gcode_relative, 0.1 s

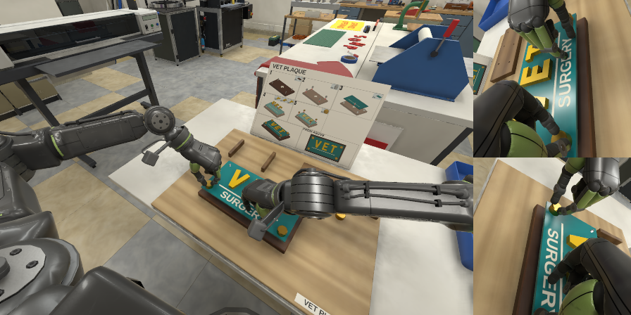R 347 95 72, 1 1 -100, 49 87 1, 19, tips 15 23 124, 15 71 126, 6 44 74, -10 40 66, -21 39 60. L 389 253 79, 1 0 -100, -25 97 0, 1, tips 21 -35 123, 16 -58 123, 6 -45 63, -10 -43 56, -22 -42 51. Base. Camera 92 34 530, 66 29 -70, 40 -92 0

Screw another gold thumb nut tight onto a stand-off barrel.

T1 G91 G1 X0.0 Y0.0 Z0.0 A0.0 B0.0 C0.0 S21.4
T2 G91 G1 X0.0 Y0.0 Z0.0 A-0.2 B0.4 C-5.7 S0.0
